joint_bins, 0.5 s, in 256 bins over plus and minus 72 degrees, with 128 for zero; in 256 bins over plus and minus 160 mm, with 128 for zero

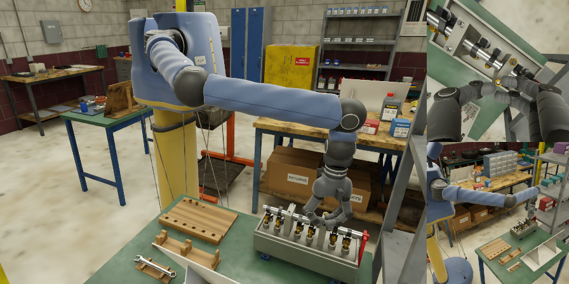R joints 82 34 -88 60 -84 -5 72, 948 -363 178, -1 0 -100, 73 69 0, 0, tips 0 -14 159, 15 14 162, -15 4 157. Torso joints 889. Camera 1124 -1099 763, -59 70 -41, 77 64 -2

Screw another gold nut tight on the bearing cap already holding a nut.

127 130 129 132 129 127 218 0 128 128 128 128 128 128 128 128 128 128
